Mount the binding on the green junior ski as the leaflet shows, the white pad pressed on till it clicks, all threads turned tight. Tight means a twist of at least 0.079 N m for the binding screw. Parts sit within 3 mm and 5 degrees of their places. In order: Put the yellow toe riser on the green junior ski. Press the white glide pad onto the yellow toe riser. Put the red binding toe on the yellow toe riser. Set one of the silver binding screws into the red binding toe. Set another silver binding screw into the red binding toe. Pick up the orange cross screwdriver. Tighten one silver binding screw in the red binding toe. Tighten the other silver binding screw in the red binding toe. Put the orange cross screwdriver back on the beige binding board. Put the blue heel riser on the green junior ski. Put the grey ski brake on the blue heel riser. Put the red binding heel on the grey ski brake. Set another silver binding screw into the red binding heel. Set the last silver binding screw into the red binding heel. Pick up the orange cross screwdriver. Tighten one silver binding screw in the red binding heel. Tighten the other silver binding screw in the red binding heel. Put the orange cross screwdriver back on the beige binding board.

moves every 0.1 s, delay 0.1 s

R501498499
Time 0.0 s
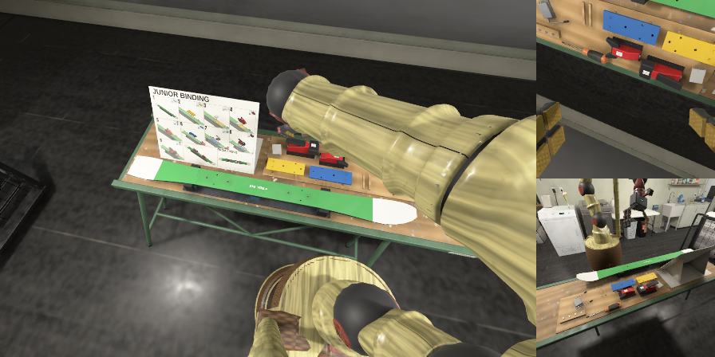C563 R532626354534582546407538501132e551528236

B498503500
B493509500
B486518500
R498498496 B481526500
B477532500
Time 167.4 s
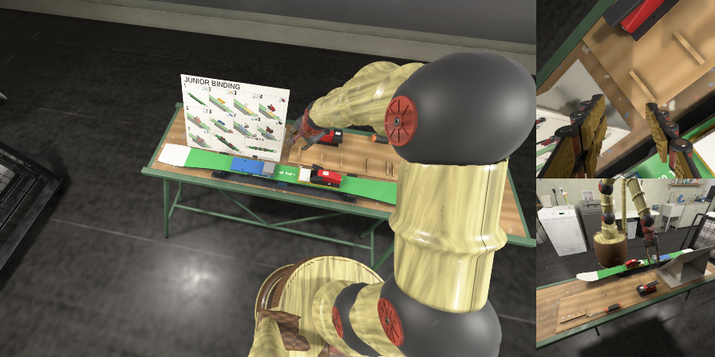C563 R532682387494592539558535426046e543543288

R544504527493525513500
R542506526486523519500
R539508525481521524500
R536508523479519526500
R531509520482517523500
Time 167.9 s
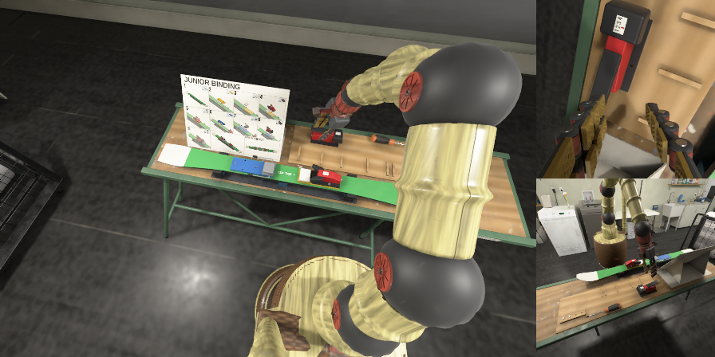C563 R554686402483595525509527404046e557552305

R527509516485515518500
R519508511490512512500
R512505507495508507500
R505502502498504503500
R502500500500502500500
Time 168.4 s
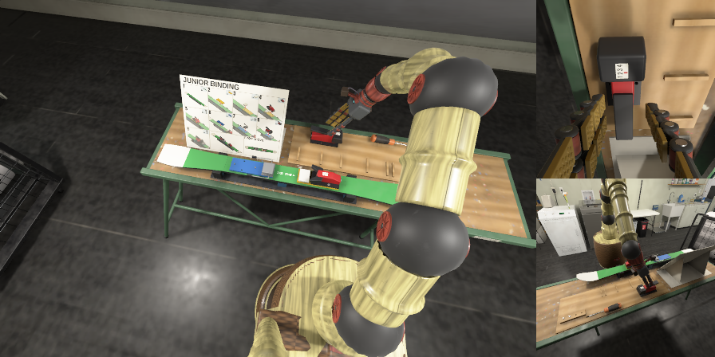C563 R566691409458590509481501402046e571567319

hold
hold
hold
hold
R499499499
hold
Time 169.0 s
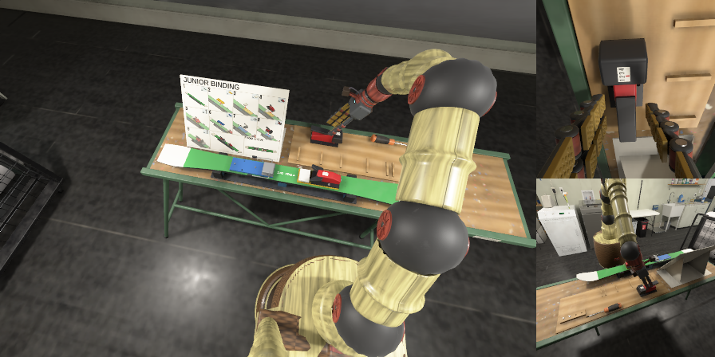C563 R567691410458590509479500402046e571568320

hold
hold
R498504499
R496510500
R493516500
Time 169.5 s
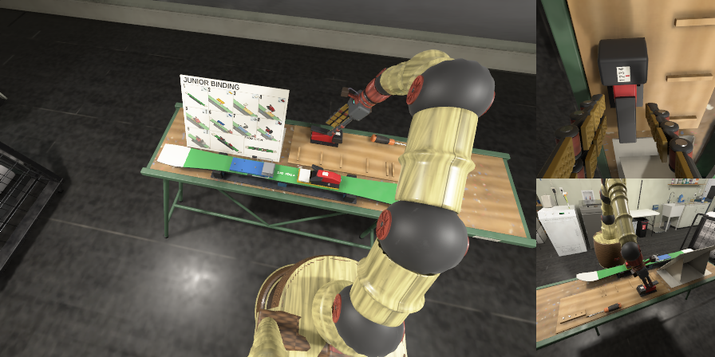C563 R566692410458590509479501402046e571568320

R491519501
R490520500
R491517501
R493512501
R496508499
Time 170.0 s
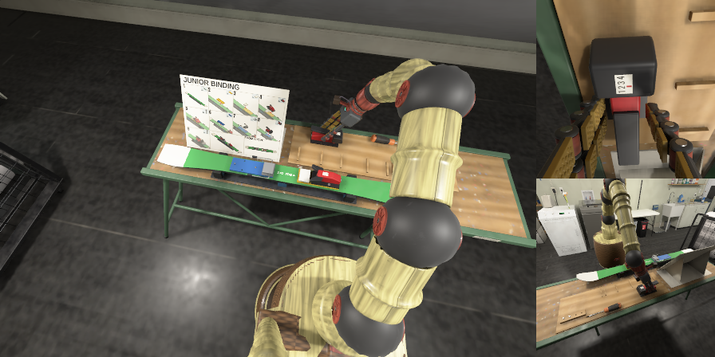C563 R561703411458590509479500402046e570574324

R498503499
R500500499
hold
R501498498500500501460
R500498499500500501460
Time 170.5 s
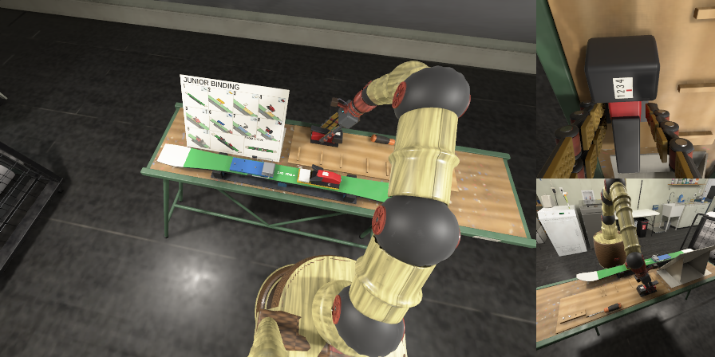C563 R560705411458590509479500402046e570575325

R500498499500500500460
hold
R500498499500500500460
R501499499500500500464
R501499499
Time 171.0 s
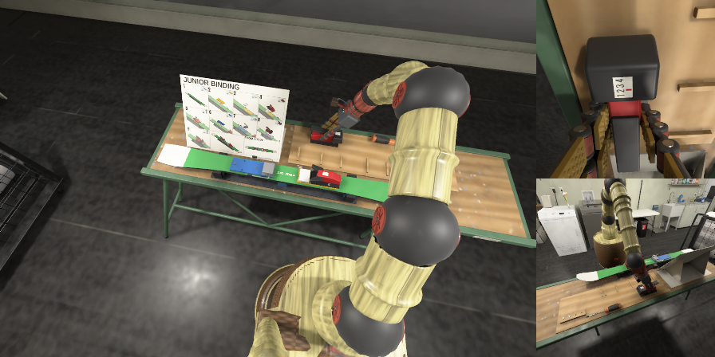C563 R560705411458590509479500402029e570575325

hold
hold
hold
hold
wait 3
R500491498501500500500
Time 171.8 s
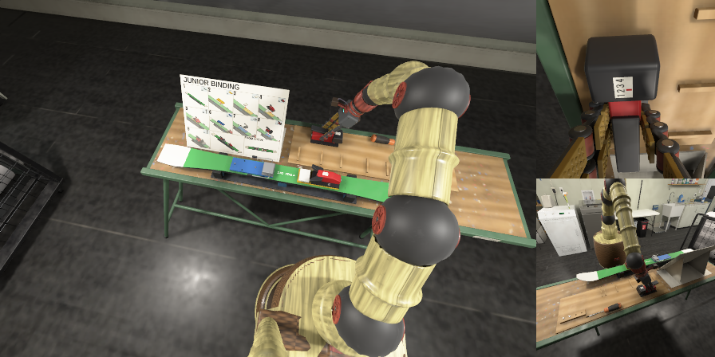C563 R560705411458590509480500402028e570576326

R500482498501500499500
R500469499504501496500
R499460499507502491500
R497453498513503484500
R494450497516504478500
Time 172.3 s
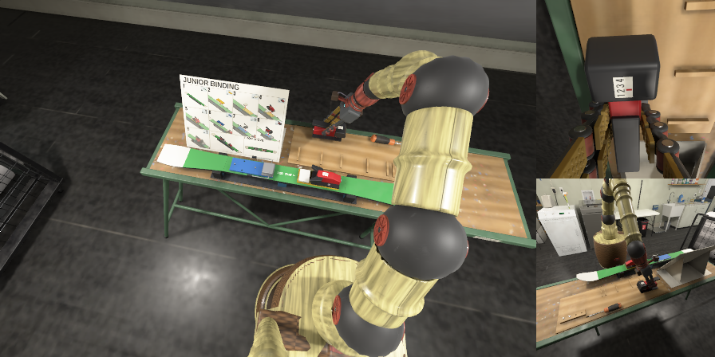C563 R560693411467593517478510403028e566566318

R491448496517505477500
R488447496516505479500
R483448495511503486500
R480449494505501494500
R477452492
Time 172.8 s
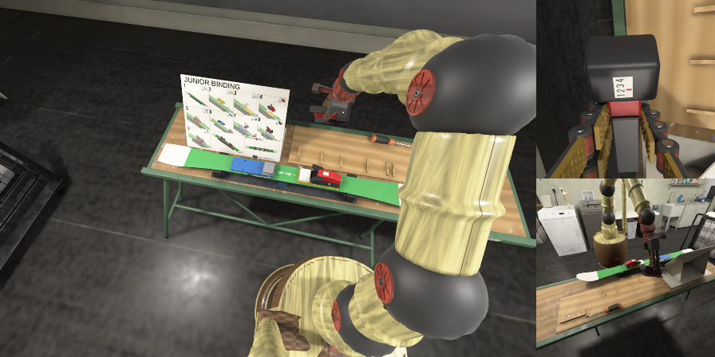C563 R554666409500590543479542412028e552544295

R473455489500499501500
R467458487499499502500
R463461485499499503500
R459468484499499503500
R457473483499499504500
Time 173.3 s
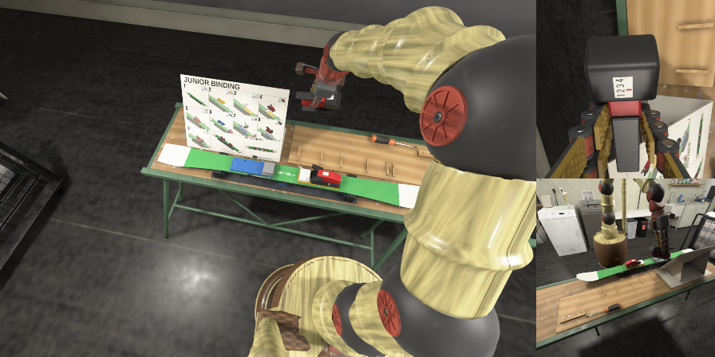C563 R537645403497590543479541411028e546535281

R455480482498499504500
R453486482499499504500
R451493481499499504500
R451499481499499504500
R452507481498498504500
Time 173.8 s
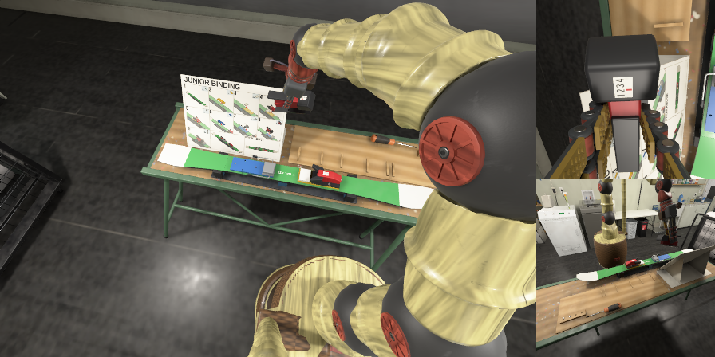C563 R512639394491591541477539411028e541532272

R454515481498498505500e487501508
R457523482498499504500
R461528484498499504500
R465535485495498507500
R470539486490497511500
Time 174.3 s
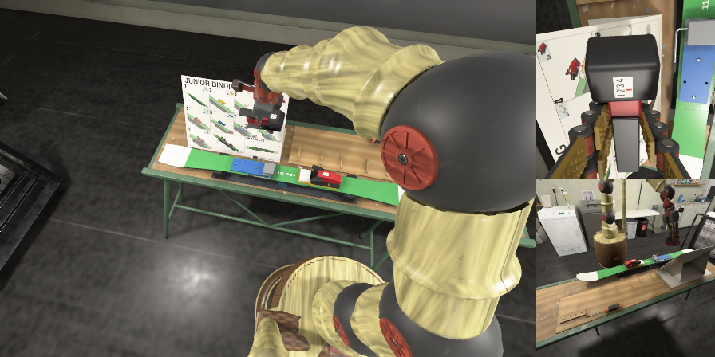C563 R491649386485591539477535409028e535534274

R476544488486496513500
R481545491484495515500
R487543493486496513500
R492537495489497510500
R496526496494498506500
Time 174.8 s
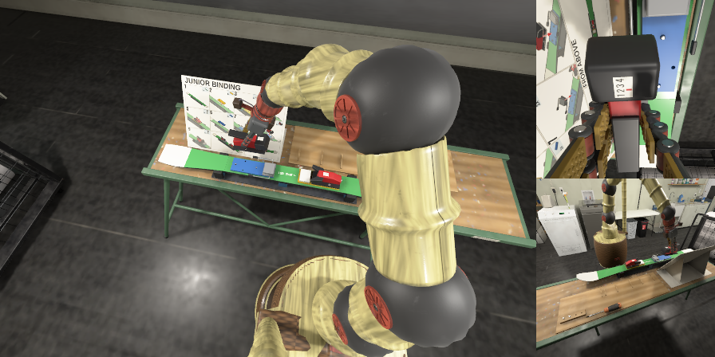C563 R478675380462591513479505402028e531544291

R499516496497499503500
R500506497
R500502498
hold
hold
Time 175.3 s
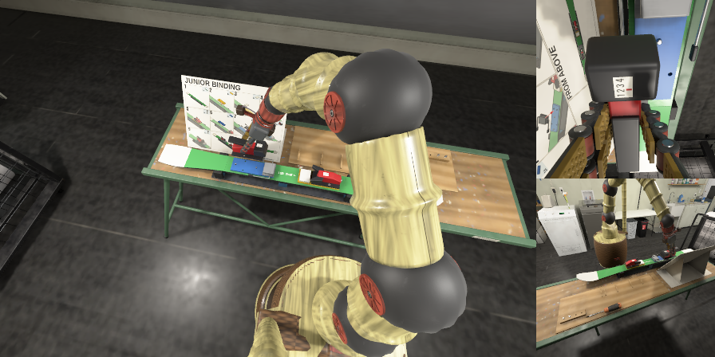C563 R477682380458590509480500402028e530550299

hold
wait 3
R502497498
hold
hold
hold
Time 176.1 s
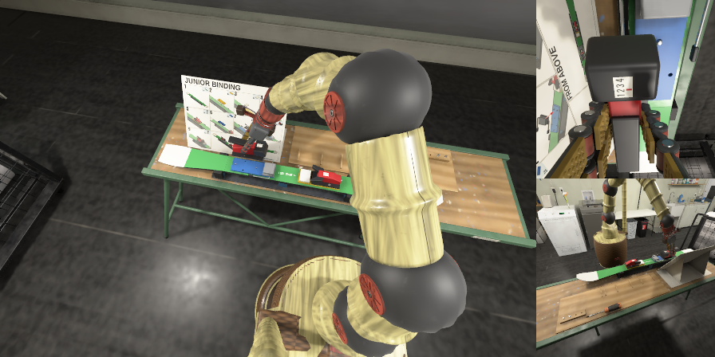C563 R477683380458590509480500402028e531550299

R500498492
R499498484
R498499478
R498499477500500501500
R499503480
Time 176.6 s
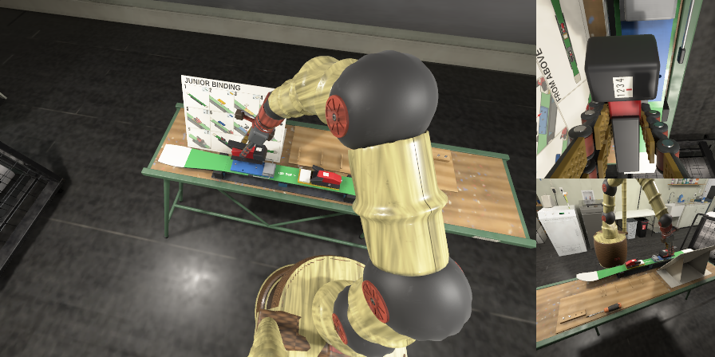C563 R477683375458590509480500402028e530548295

R500507486
R500509493
R500509497
R501507498
R501503498
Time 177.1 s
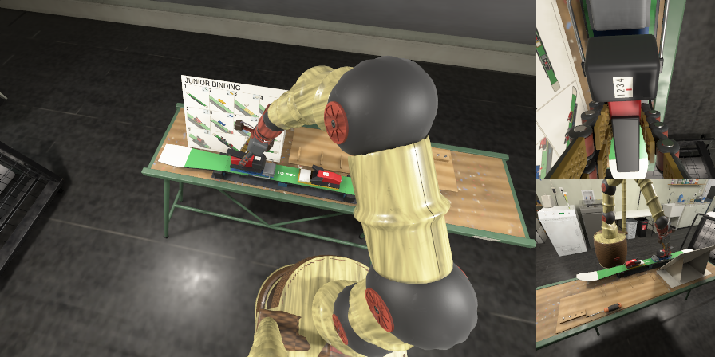C563 R476687369457590509480500402028e530549295

R501501498
R501501499
R501503499
R501504499
hold
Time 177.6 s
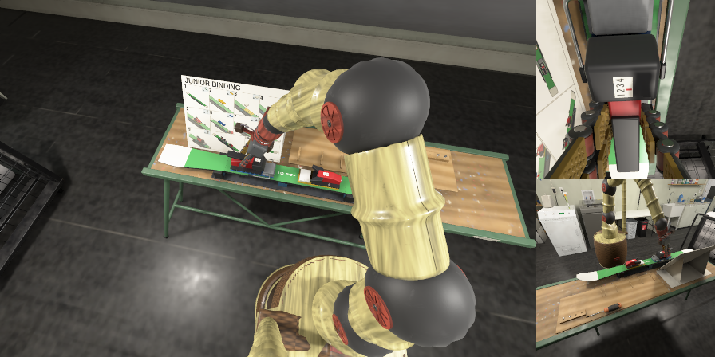C563 R476691369457590509480500402028e529551296

hold
R501499498500500501516
hold
R501498498500500500500
hold
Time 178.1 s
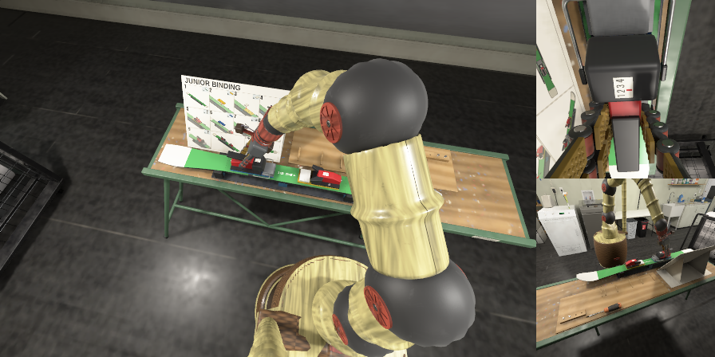C563 R476691369457590509480500402028e529551296

hold
hold
hold
hold
R504491498
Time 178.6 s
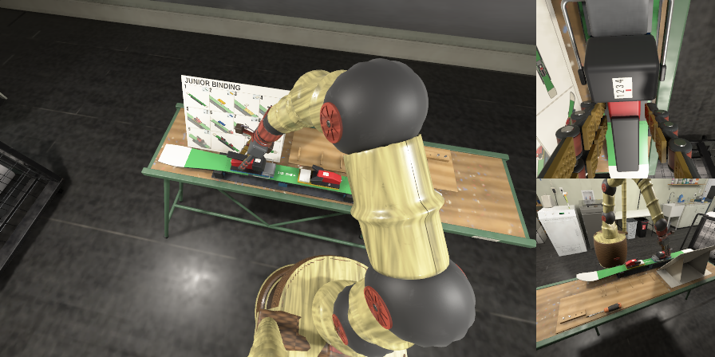C563 R476691369457590509480500402045e529551296

R508483498
R513472497
R517466496
R523465498502500498500
R528469500504500494500
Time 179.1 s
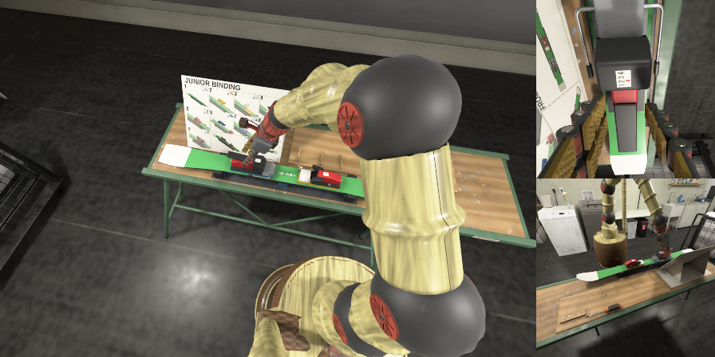C563 R481681368457590509480500402045e533545290

R537473503509501489500
R546476505514502484500
R552480505516502481500
R553483505515502481472
R554486506511501485500
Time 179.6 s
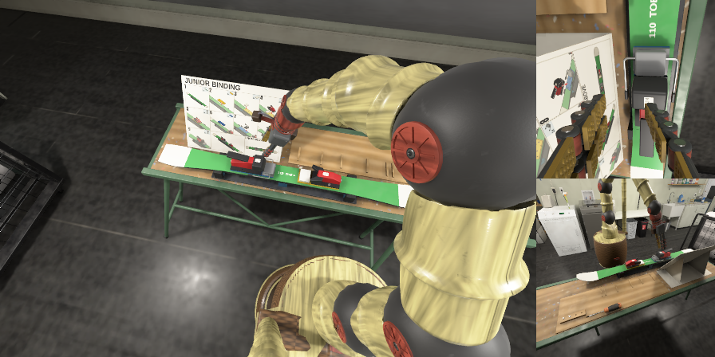C563 R501668370476593527480523405045e539535274

R554488507507500489500
R555492506503499492500
R555493505501499493500
R556494504501499493500
R555496504501499493500
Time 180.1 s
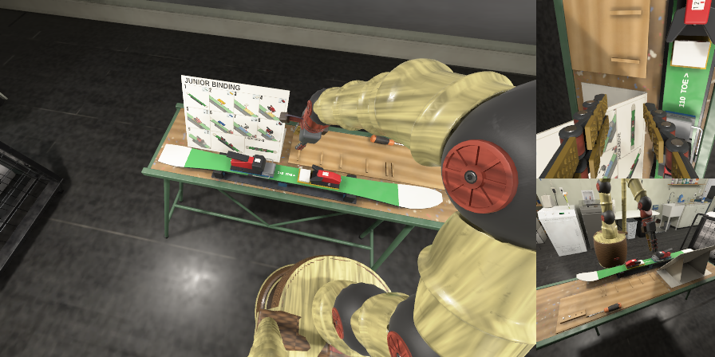C563 R526663374492592538486537408041e545532267

R555498504500499494500
R556498505500500494500
R556499505500500494500
R556501504500499494500
R556502504500499493500
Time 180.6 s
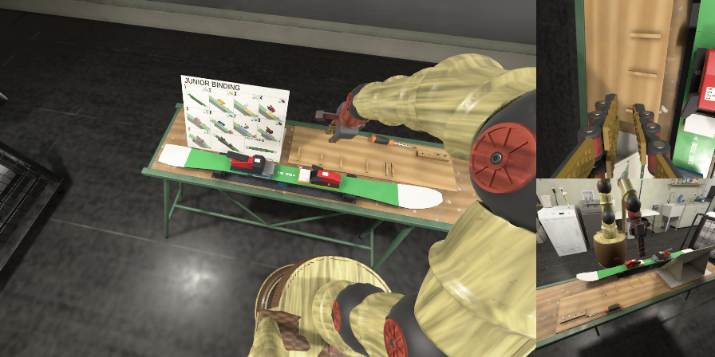C563 R555662376501592539491538408017e550532268

R555502505500499493500
R555504505500499494500
R555505504500499494500
R555506504500499494500
R555506504500499494500
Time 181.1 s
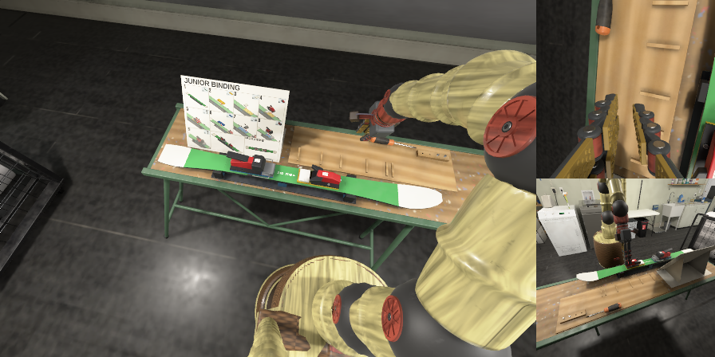C563 R583664379509592538497539408017e558535274

R555508504500499494500
R555509504500499494500
R554510504499499495500
R553511504499499495500
R553512504499499495500
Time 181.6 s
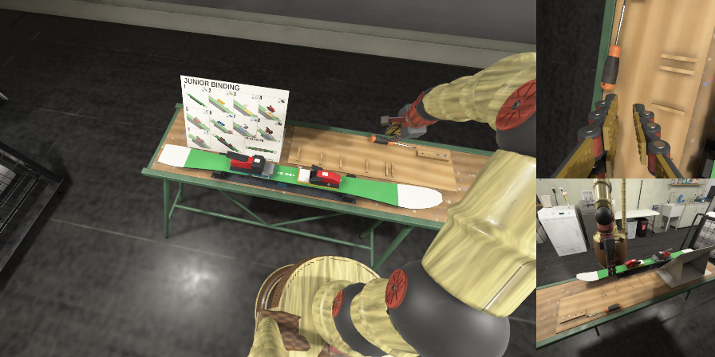C563 R614669382516591538503538407017e568540283

R553514504500499494500
R552515504500499494500
R551516503499499495500
R550517504499499496500
R550520504498498497500
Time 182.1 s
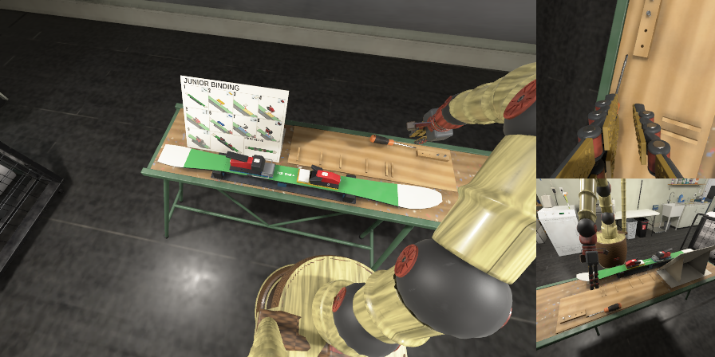C563 R642677385523590536508536407017e581548291

R549522503494498500500
R547523503490498504500
R542523503487498508500
R537522503484498511500e540557531
R533521502484499512500
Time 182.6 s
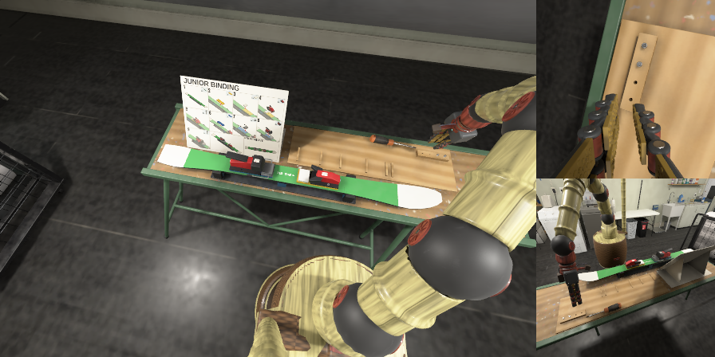C563 R667690387516596524510522403017e600565303

R531523501486499510500
R526518501490498506500
R517514499494499503500
R508507499497499501500
R502501499
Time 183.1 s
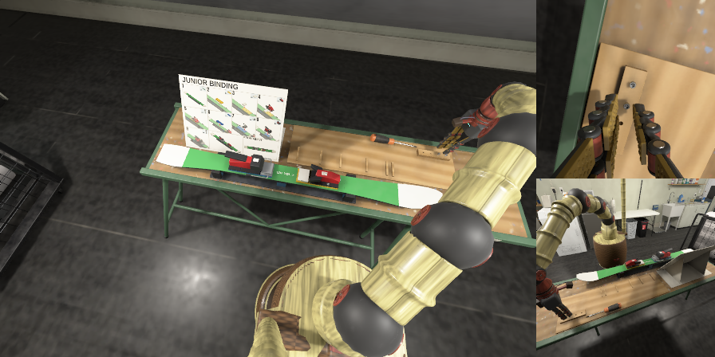C563 R681699388500600502511502401017e615592314

R500499499
hold
hold
hold
hold
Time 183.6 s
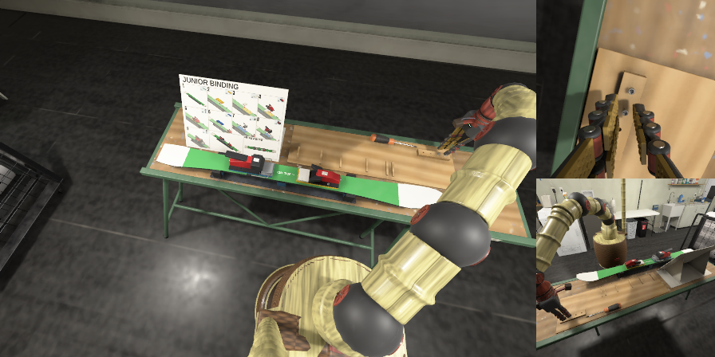C563 R683700388499600500512500401017e616594315

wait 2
R497497499
hold
R497498499
hold
R498498499
